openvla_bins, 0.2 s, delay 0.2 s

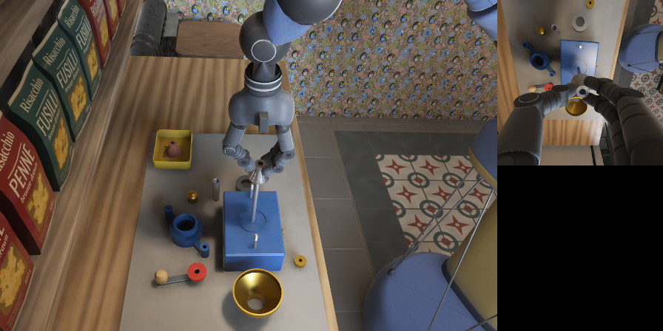R 19 -5 801, -2 69 72, 100 -2 5, 9, tips 0 -16 176, 15 15 178, -15 15 178. Camera 843, 7 -69 -72

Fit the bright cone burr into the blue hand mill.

128 134 134 128 128 128 0 128 128 128 128 128 128 128 128 128
